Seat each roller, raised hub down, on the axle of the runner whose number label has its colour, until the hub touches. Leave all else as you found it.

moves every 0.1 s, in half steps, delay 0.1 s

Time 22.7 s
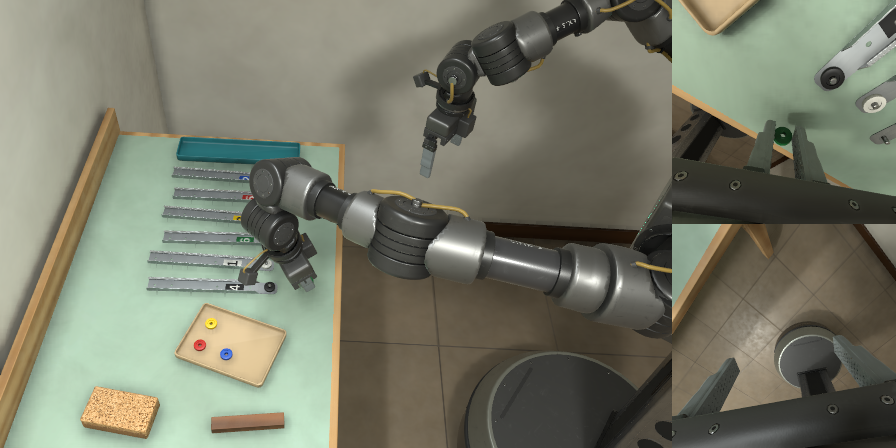C549 R562722492500600500559500581110e626635507 L498757438532593517453500588021e534678404

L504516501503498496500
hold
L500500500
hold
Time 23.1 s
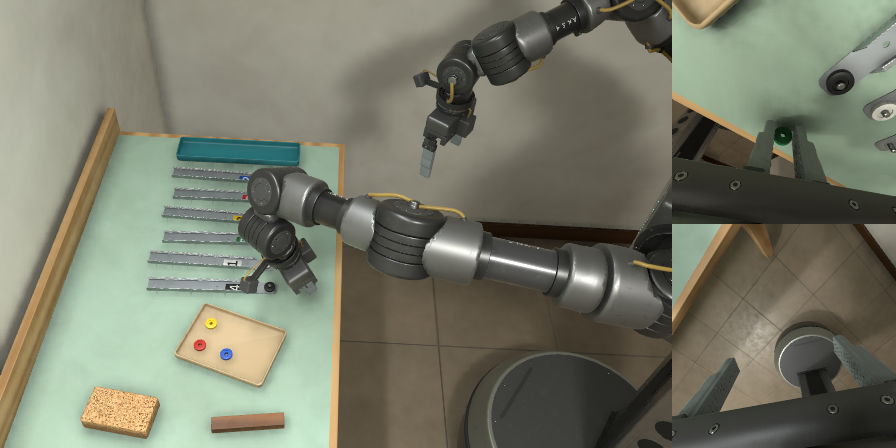C549 R562722492500600500559500581110e626635507 L499759438533593518452500588021e533680404

hold
L500502500500500500509e501496496
L500504500e499496494
L500506500e499496494
L496506499e500498500
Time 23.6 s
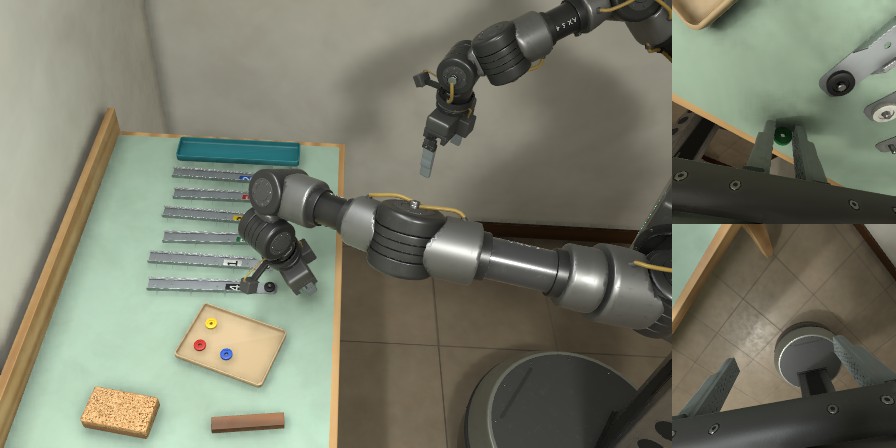C549 R562722492500600500559500581110e626635507 L499760438533593518452500588021e533680403

L494504497e500498502
L491504495e501498506
L489504494
L487504492498500502500
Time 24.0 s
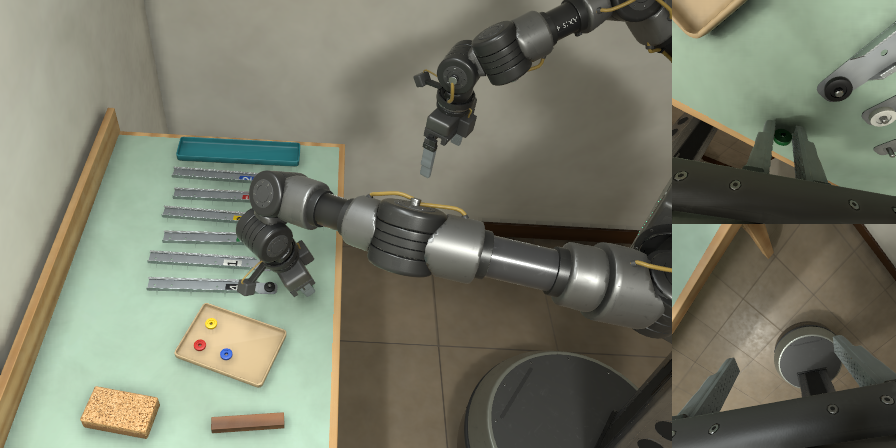C549 R562722492500600500559500581110e626635507 L497760437533593518452500588022e534679404

L487504492492500511500
L489504492486500524500
L491500495483500532500
L491498495482500536500
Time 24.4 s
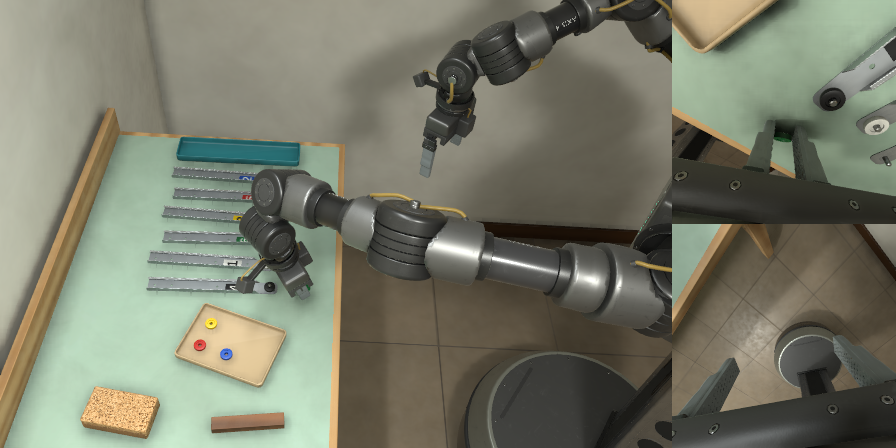C549 R562722492500600500559500581110e626635507 L495761435518598509452501588021e533677398

L490500496482500536500
L494502499480500535511
L496500499481500533500
L498498500481500533500
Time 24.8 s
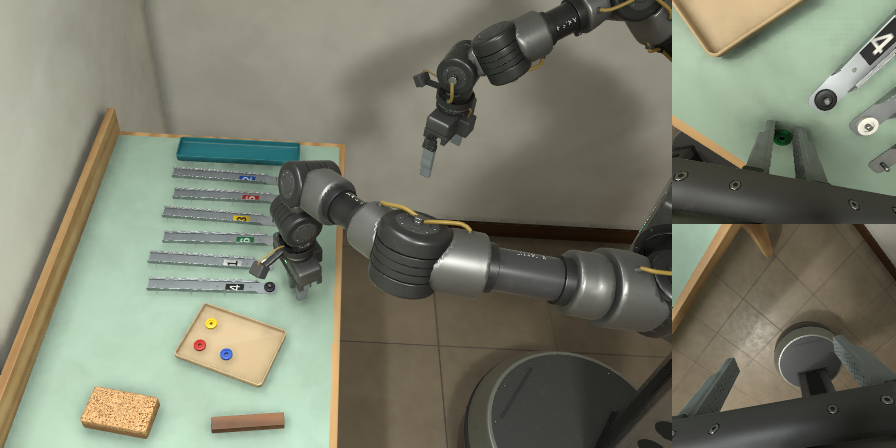C549 R562722492500600500559500581110e626635507 L493761435497600498452500588033e533674392

L500496500483500534500
L500496502483500532500e504482515
L502496500483500532500
L502498500481500531500
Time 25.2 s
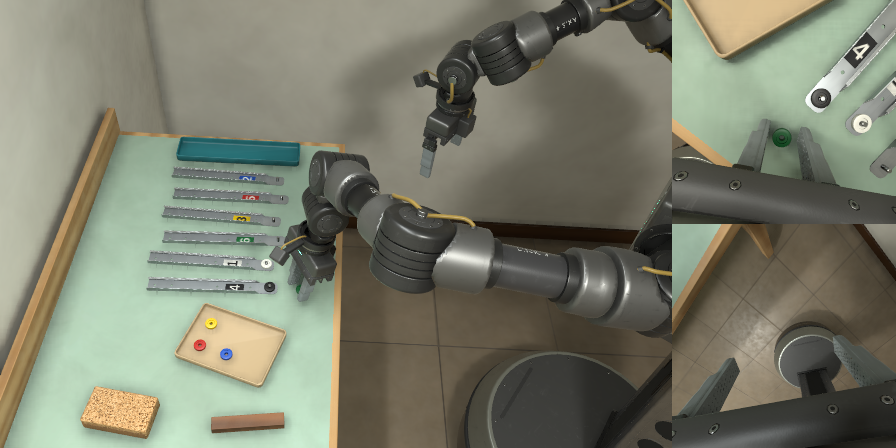C549 R562722492500600500559500581110e626635507 L493761435474596486452500588032e534671394

L502498500481500531500
L500498500483500530500
L500498500489500519500
hold
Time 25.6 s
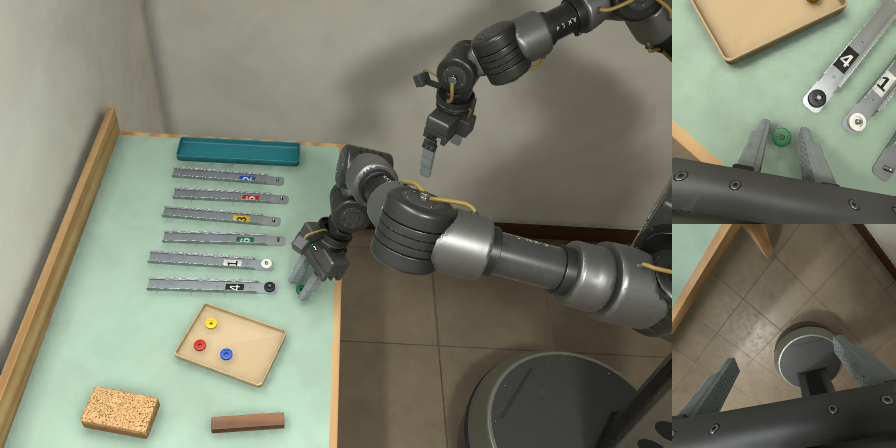C549 R562722492500600500559500581110e626635507 L493760435457587476452500588032e534670400

hold
hold
L502502500
L502502500500500500480
L502502500
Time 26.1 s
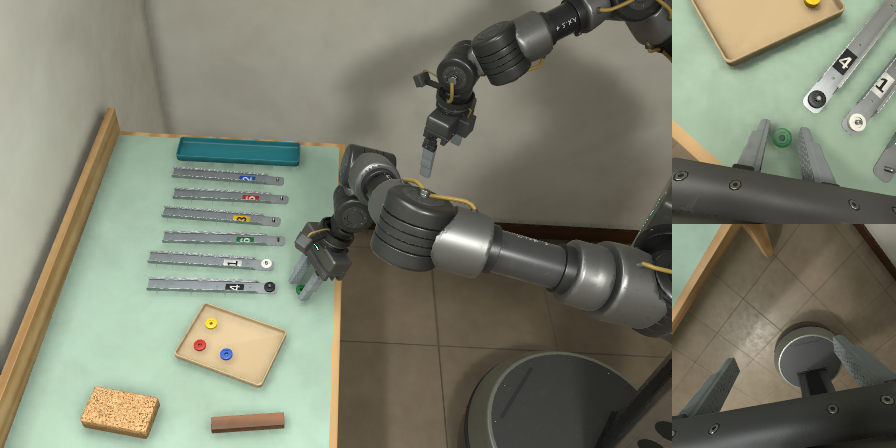C549 R562722492500600500559500581110e626635507 L493760435457587476452500588032e534671401

hold
hold
L500498500
L500482502500504500500
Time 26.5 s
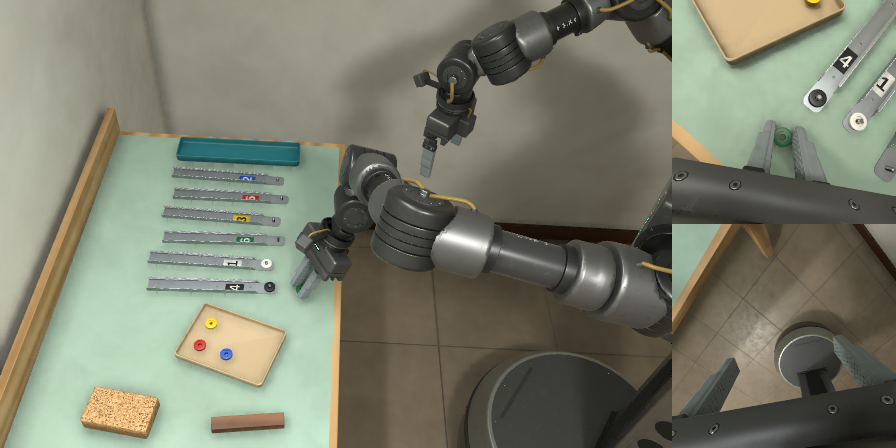C549 R562722492500600500559500581110e626635507 L494760435457587476452500588021e534671401

L499464504500510502500
L496456514500522502500
L492462523500532500500
L489474535500538500500
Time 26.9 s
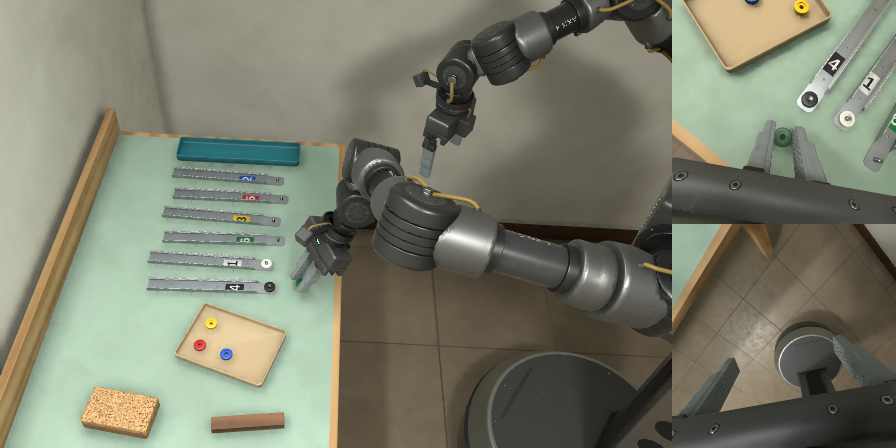C549 R562722492500600500559500581110e626635507 L493754437454586480461500592021e535666398

L486486540500538500500
L485496544500538500500
L485498546500538500500
L487500547502538500500e500498498
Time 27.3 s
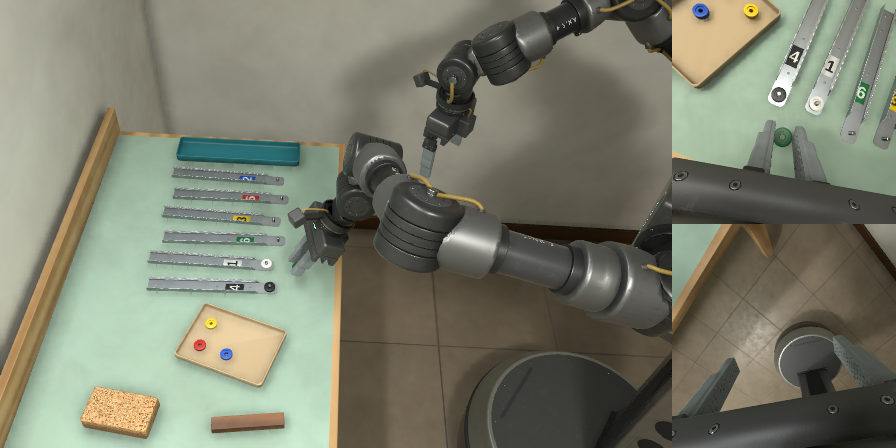C549 R562722492500600500559500581110e626635507 L490752446451587494490501599021e535666397

L487500547502538500500
L487500545502538500500
L487500545500538500500
L487500545500538500500
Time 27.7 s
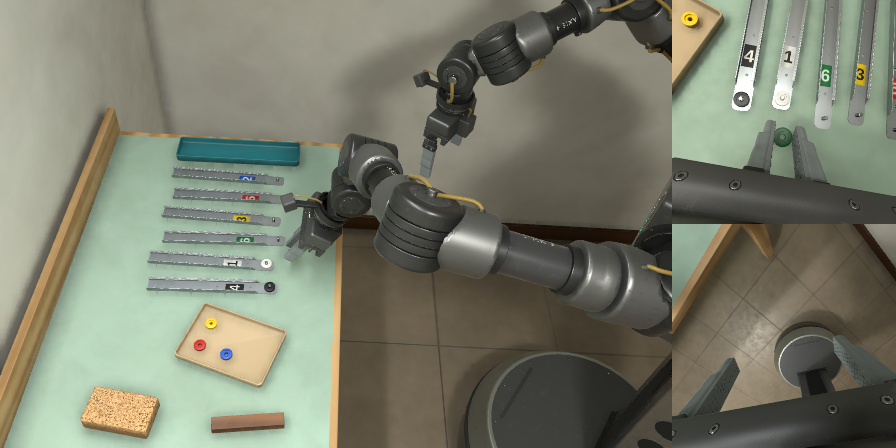C549 R562722492500600500559500581110e626635507 L488752454451587506513500599021e535666396

L487502547500538500500
L487508545502540500500e493526493
L488514539502536500500e493530491
L492520525502526500500
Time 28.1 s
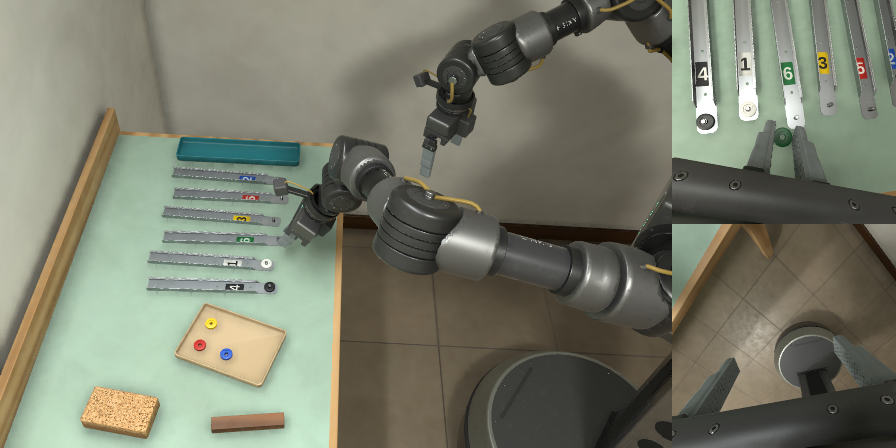C549 R562722492500600500559500581110e626635507 L485753463454587519538500592021e534669396

L496520512500514500500
L499512504500506500500
hold
hold
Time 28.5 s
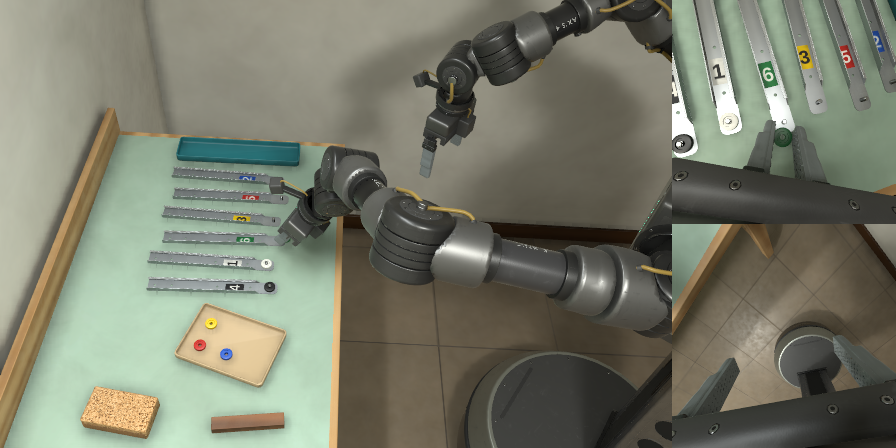C549 R562722492500600500559500581110e626635507 L484756465456587523547500588021e534672396

hold
L500502500
L495500503
L491500505
L489500506
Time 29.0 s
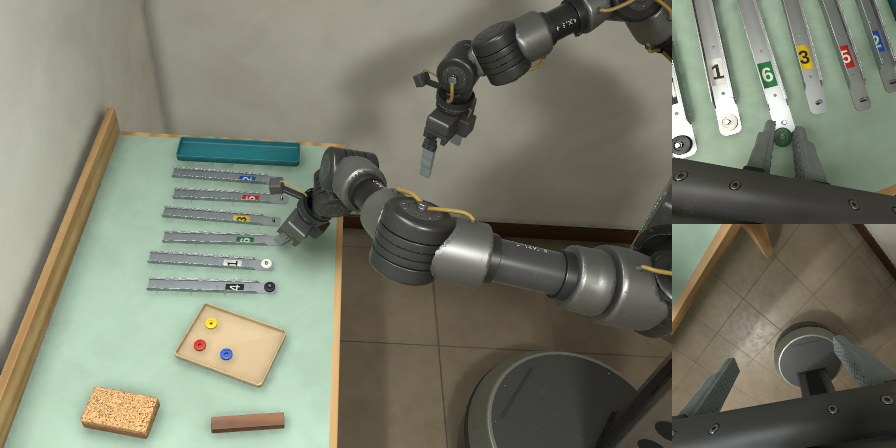C549 R562722492500600500559500581110e626635507 L483756466456587523547500588021e534672397

L489500506
L489500506
L491500507
L491502505
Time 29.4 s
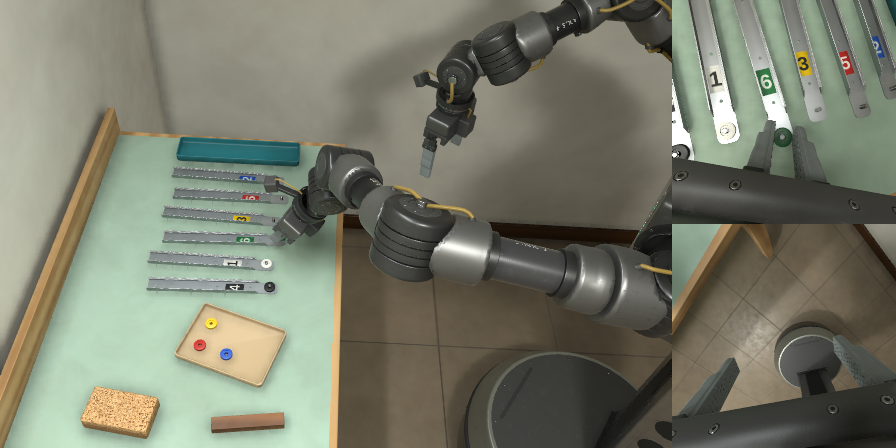C549 R562722492500600500559500581110e626635507 L481756467456587523547500588021e534673399

L493504503
L496508501
L500510502
L500512500
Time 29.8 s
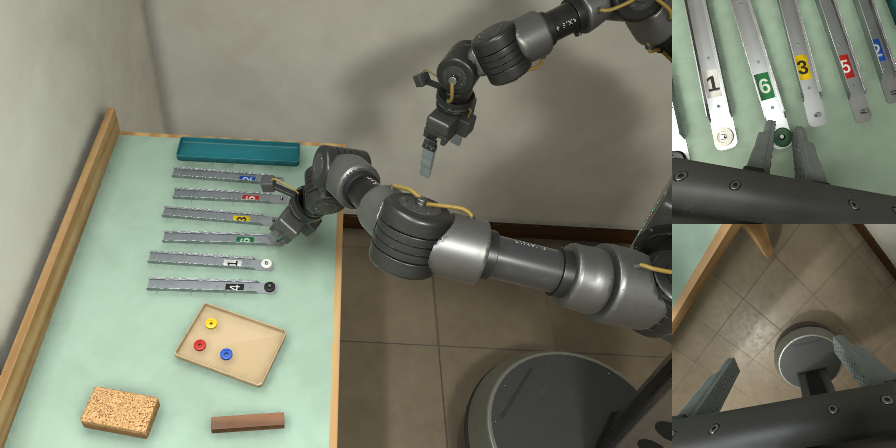C549 R562722492500600500559500581110e626635507 L480758467456587523547500588021e534674400

L502514500
L502518500
L500512500
L500504500
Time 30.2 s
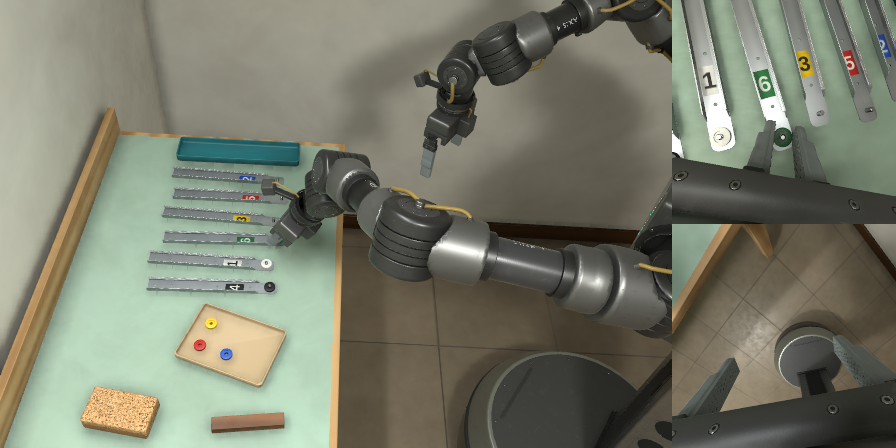C549 R562722492500600500559500581110e626635507 L480760468456587523547500588021e534675400

hold
hold
hold
L500502500500500500512
hold
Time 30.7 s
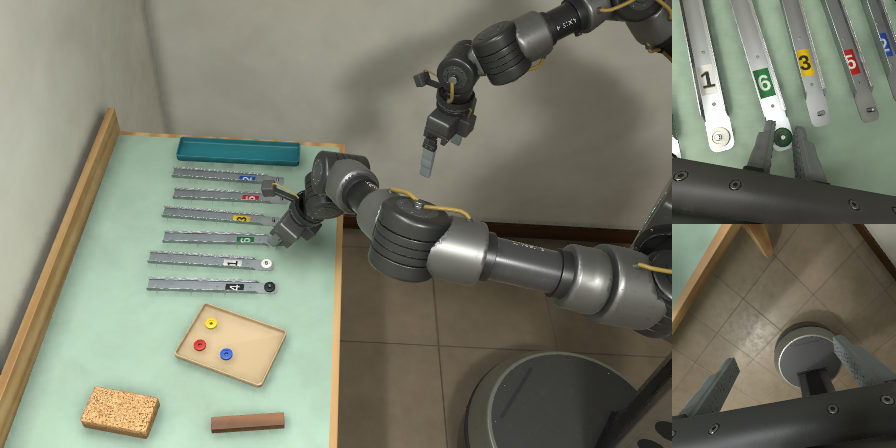C549 R562722492500600500559500581110e626635507 L480760468456587523547500588022e534675400

hold
hold
L498488498
L498466498
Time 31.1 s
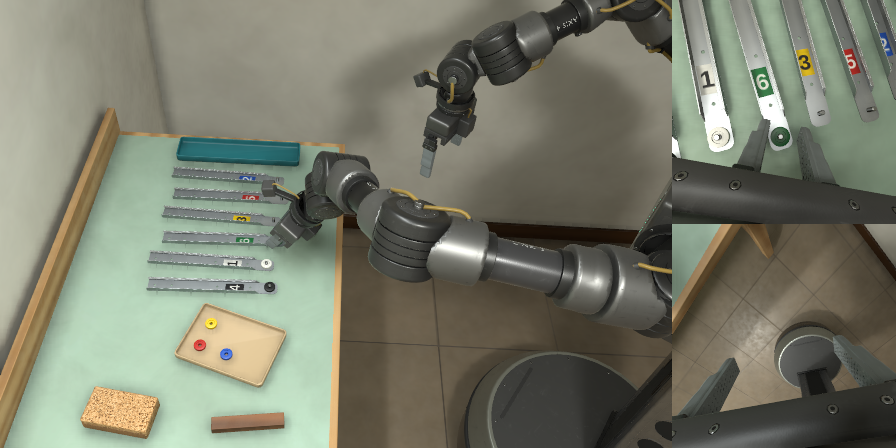C549 R562722492500600500559500581110e626635507 L480760467456587523547500588033e534675400

L489448480500496500500
L475448450500490500500
L458464419500484500500
L447482399500482500500
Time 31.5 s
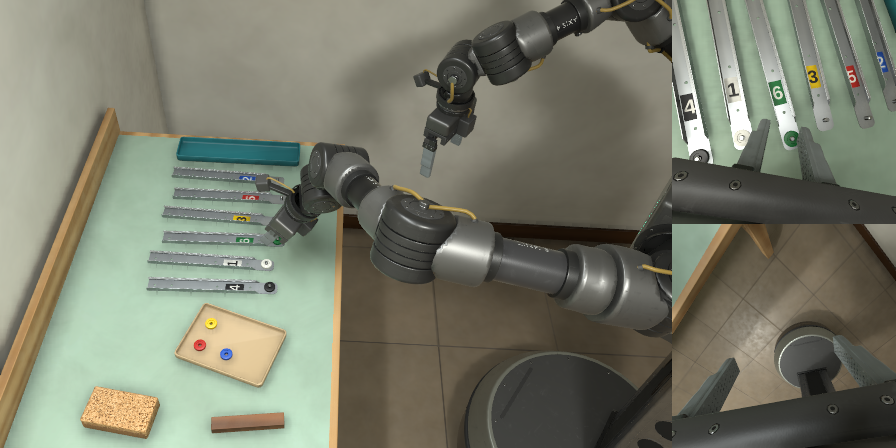C549 R562722492500600500559500581110e626635507 L476751459455587521542500591033e534670393

L444496390500480500500
L444500390500480500500
L446500392500480500500
L446500392500482500500
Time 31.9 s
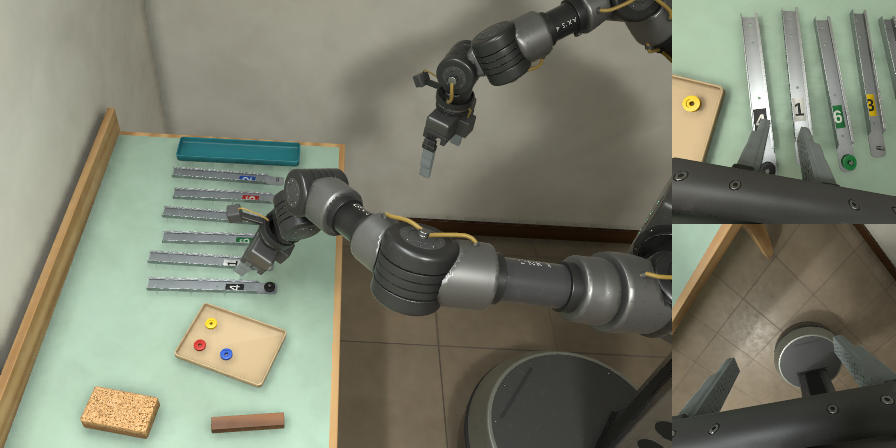C549 R562722492500600500559500581110e626635507 L464750437453587515529500596033e534672381

L446502392500482500500
L447504397500482502500
L458512419498484502500
L475522450498488502500
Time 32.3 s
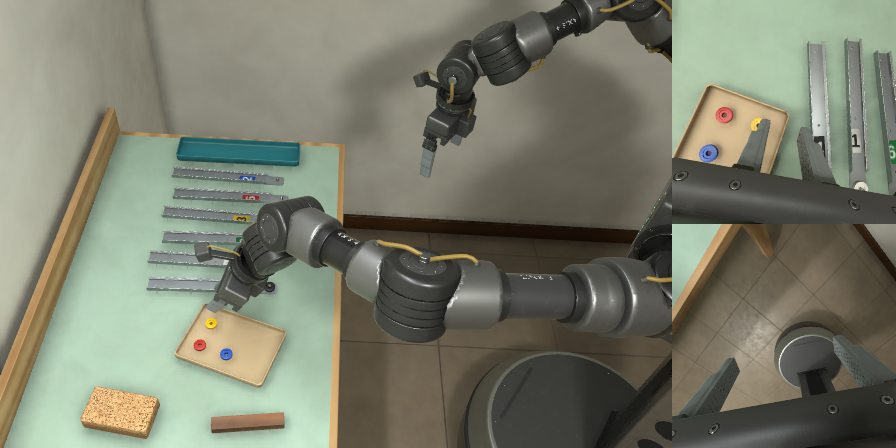C549 R562722491500600500559500581110e626635507 L453752416451587508517500599033e534675374

L489522478500494500500
hold
hold
hold
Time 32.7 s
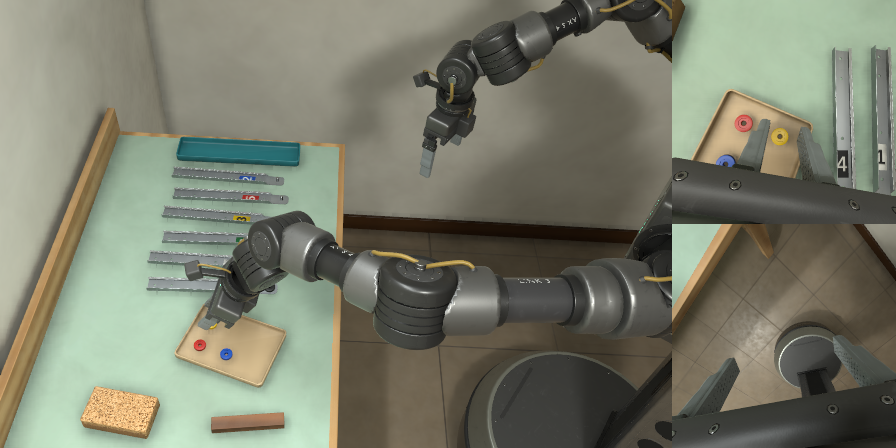C549 R562722492500600500559500581110e626635507 L453754415451587508515500599033e534677374

hold
L500500500
L500506500
L500518498
L500524498
L502526498
